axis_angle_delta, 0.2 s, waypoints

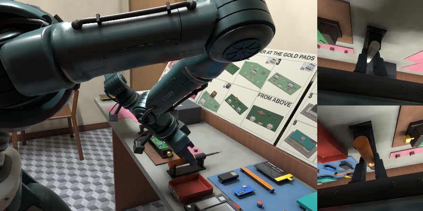R 427 -123 36, 60 0 -80, -1 100 0, 18. L 423 146 34, 62 1 -79, 0 100 1, 14. Base. Camera 94 -622 388, 40 86 -32, 91 -42 2

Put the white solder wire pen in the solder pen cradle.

right position: 0.0 0.0 -0.2; rotation: -0.06 -0.94 -0.33 0.1; gripper: 3.1
left position: 0.0 0.0 -0.1; rotation: 0.03 0.06 -1.00 0.4; gripper: 2.9
base: 0.0 0.0 0.0
